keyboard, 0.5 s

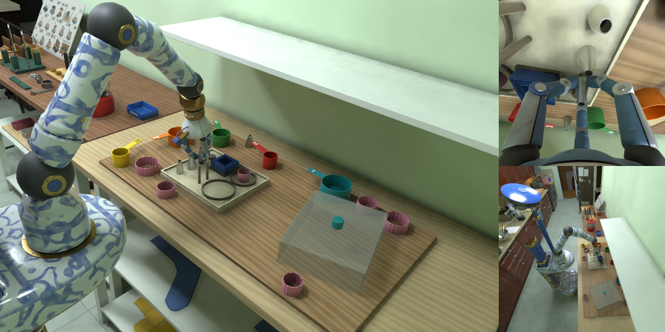R -109 668 1138, 11 98 16, -49 -9 87, 17, tips 0 -17 146, 15 8 146, -14 9 146. Base. Camera 1585, 3 52 85, 100 -6 0

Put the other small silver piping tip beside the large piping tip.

> f12 x15 index -1 2 0 middle -1 -1 0
